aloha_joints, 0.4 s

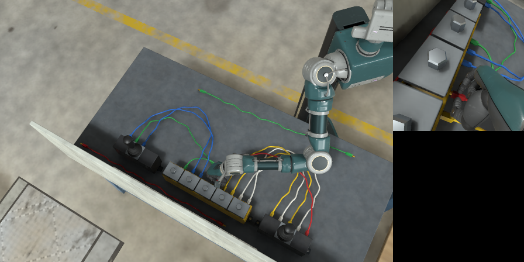R joints 49 6 98 96 -52 -67 39, 248 -619 46, 34 0 -94, -71 -65 -26, 1, tips 18 35 106, 18 56 109, 7 45 63, -10 43 56, -22 42 51. Torso joints 782. Base. Camera 696 -677 1760, -39 2 -92, 24 97 -9
[0.853, 0.112, 1.717, 1.668, -0.911, -1.165, 0.688, 0.01, 0.018, 0.035, 0.106, 0.018, 0.056, 0.109, 0.007, 0.045, 0.063, -0.010, 0.043, 0.056, -0.022, 0.042, 0.051, 0.782, 0.000, 0.000, 0.000]

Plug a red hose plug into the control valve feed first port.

[0.868, 0.129, 1.708, 1.631, -0.961, -1.170, 0.744, 0.00, 0.021, 0.058, 0.090, 0.025, 0.032, 0.089, 0.007, 0.045, 0.063, -0.011, 0.043, 0.056, -0.022, 0.042, 0.051, 0.782, 0.000, 0.000, 0.000]
